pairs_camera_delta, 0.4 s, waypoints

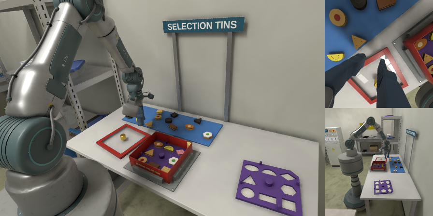R -108 76 1007, 11 90 42, 2 42 -91, 35. Base. Camera 611, -11 -87 -48

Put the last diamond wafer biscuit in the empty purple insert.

position x=-68 y=-47 z=+143 rotation rx=-1.0 ry=+6.2 rz=+3.4 | base forward=+0 left=+0 turn_left=+0.0
